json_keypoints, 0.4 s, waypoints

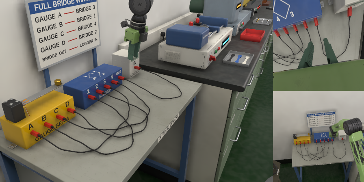R 905 -183 161, 15 -8 -98, -47 -88 0, 32. Base. Camera 831 842 542, 5 -88 -47, -100 -5 0
{"arm": {"points": [886.4, -173.5, 279.3, 916.9, -160.5, 161.2, 892.8, -206.2, 161.2]}, "base": [0.0, 0.0, 0.000]}

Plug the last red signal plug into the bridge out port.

{"done": true}
